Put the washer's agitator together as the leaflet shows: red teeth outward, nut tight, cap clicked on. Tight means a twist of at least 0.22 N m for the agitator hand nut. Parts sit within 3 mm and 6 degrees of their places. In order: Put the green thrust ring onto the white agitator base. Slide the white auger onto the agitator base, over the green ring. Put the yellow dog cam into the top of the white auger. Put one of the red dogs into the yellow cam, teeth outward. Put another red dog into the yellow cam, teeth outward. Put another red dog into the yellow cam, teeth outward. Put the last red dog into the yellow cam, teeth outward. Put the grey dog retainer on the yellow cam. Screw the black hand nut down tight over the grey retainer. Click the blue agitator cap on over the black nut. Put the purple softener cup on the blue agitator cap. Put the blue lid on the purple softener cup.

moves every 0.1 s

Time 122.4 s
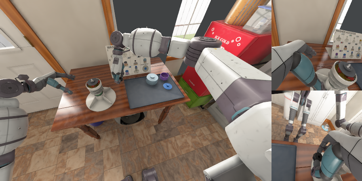C551 R472613367500600500473500404014t524534633i526581635m509556579e572552350 L394609352567571521530500405119t521514652i530370654m506370654e376625214 E483551

R450480491500476500500e433488506
R451480491501476500500e432487502
R450481491501476500500e431487497
R449481491501476500500e430478493
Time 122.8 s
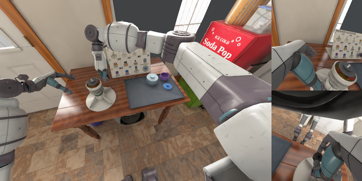C551 R451604363500600500509500400014t524534633i526581635m509556579e543547351 L394609352567571521530500405119t521514652i530370654m506370654e376625214 E483551

R450486490500476500500e430471489
R452489491501477500500e433468484
R460496493501482500500e444479483
R474503496501488500500
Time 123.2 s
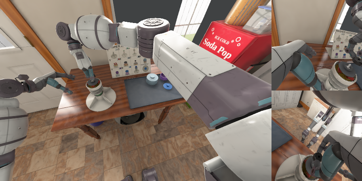C551 R428598359500600500545500411014t524534633i526581635m509556579e515536345 L394609352567571521530500405119t521514652i530370654m506370654e377625214 E483551

R488508498501493500500
hold
hold
R500500500
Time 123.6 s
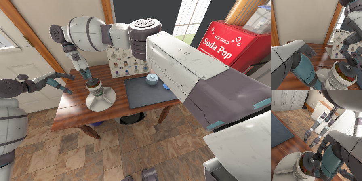C551 R425600358500600500551500414014t524534633i526581635m509556579e510536343 L394609352567571521530500405119t521514652i530370654m506370654e376625214 E483551

hold
hold
hold
R503503501500500499500
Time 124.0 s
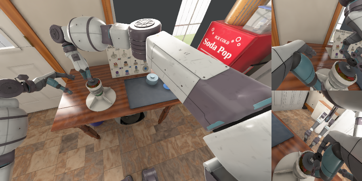C551 R425600358500600501551500414014t524534633i526581635m509556579e510537343 L394609352567571521530500405119t521514652i530370654m506370654e376625214 E483551

R504505502
R503507502499500499500
R501507501
R500507500
